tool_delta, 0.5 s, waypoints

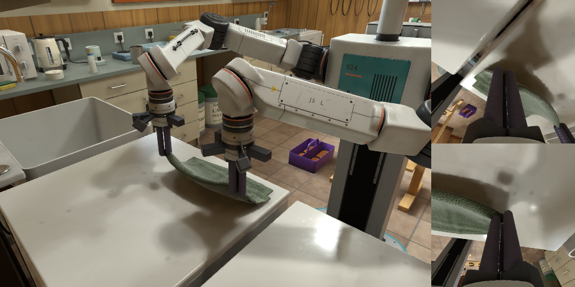R -151 405 736, -1 100 1, -96 -1 -27, 9. L 42 404 549, 1 100 -1, -96 1 -28, 9. Camera 488, -1 46 89, 100 2 0

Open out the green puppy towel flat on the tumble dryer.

R521549391502502500495 L523546390490497500495
